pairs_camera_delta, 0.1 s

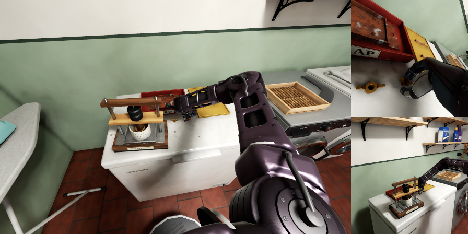R 67 5 754, 1 69 72, 54 -61 58, 28, tips 13 19 104, 20 60 105, 5 60 106, -8 34 56, -18 33 50. Base. Head -30 46. Camera 570, 0 -69 -73

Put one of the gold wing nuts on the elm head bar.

position x=+0 y=+2 z=+3 rotation rx=+0.1 ry=+0.0 rz=+0.1 grip=-1 thumb thumb_x=+0 thumb_y=+0 thumb_z=+0 index index_x=+0 index_y=-1 index_z=+0 middle middle_x=+0 middle_y=+0 middle_z=+0 ring ring_x=+0 ring_y=+0 ring_z=+0 little little_x=+0 little_y=+0 little_z=+0 | base forward=+0 left=+0 turn_left=+0.0
